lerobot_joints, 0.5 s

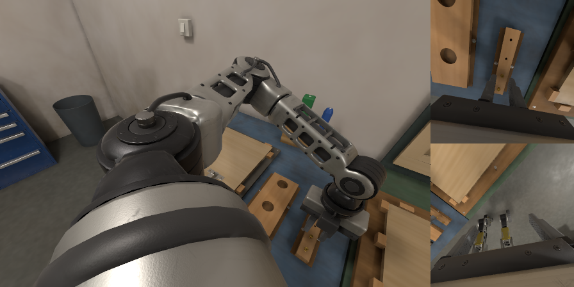R joints 100 47 -85 118 -78 98 -108, 369 -162 1049, 0 0 -100, 0 -100 0, 110. L joints 91 50 -113 118 80 -70 101, 369 193 859, 0 0 -100, 53 -85 0, 26. Torso joints 421. Base. Head 72 39. Camera 66 82 1305, 24 74 -63, 95 -31 0
{"right_j1.pos": 100.3, "right_j2.pos": 47.1, "right_j3.pos": -84.9, "right_j4.pos": 118.1, "right_j5.pos": -77.8, "right_j6.pos": 97.8, "right_j7.pos": -107.9, "right_grip.pos": 100, "left_j1.pos": 90.8, "left_j2.pos": 50.0, "left_j3.pos": -112.9, "left_j4.pos": 117.5, "left_j5.pos": 79.7, "left_j6.pos": -70.1, "left_j7.pos": 101.0, "left_grip.pos": 24, "t1.pos": 420.5, "forward.pos": 0.0, "left.pos": 0.0, "turn_left.pos": 0.0, "pan.pos": 72.1, "tilt.pos": 38.9}

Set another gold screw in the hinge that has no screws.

{"right_j1.pos": 100.3, "right_j2.pos": 47.1, "right_j3.pos": -84.9, "right_j4.pos": 118.1, "right_j5.pos": -77.8, "right_j6.pos": 97.8, "right_j7.pos": -107.9, "right_grip.pos": 100, "left_j1.pos": 88.5, "left_j2.pos": 49.4, "left_j3.pos": -113.6, "left_j4.pos": 116.2, "left_j5.pos": 77.7, "left_j6.pos": -68.5, "left_j7.pos": 101.2, "left_grip.pos": 24, "t1.pos": 420.5, "forward.pos": 0.0, "left.pos": 0.0, "turn_left.pos": 0.0, "pan.pos": 72.0, "tilt.pos": 38.9}
